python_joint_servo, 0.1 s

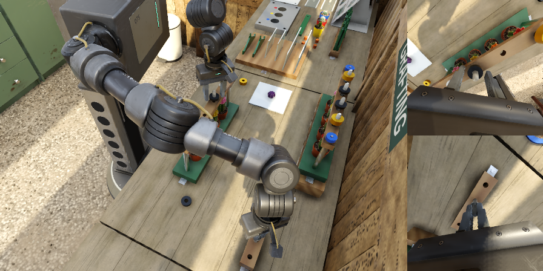R joints 101 34 -131 47 -69 30 -19, 633 -496 81, 0 0 -100, -82 -58 0, 11. L joints 120 -18 -103 91 -67 28 -34, 403 -121 199, 0 0 -100, -82 -58 0, 46. Torso joints 709. Camera 570 -797 847, -18 60 -78, 96 29 0
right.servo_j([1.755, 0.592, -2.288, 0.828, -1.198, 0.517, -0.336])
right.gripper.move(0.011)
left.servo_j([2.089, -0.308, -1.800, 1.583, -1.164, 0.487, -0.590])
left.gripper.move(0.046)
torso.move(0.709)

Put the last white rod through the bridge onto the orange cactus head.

right.servo_j([1.777, 0.594, -2.289, 0.837, -1.216, 0.520, -0.340])
right.gripper.move(0.000)
left.servo_j([2.111, -0.300, -1.784, 1.584, -1.174, 0.508, -0.594])
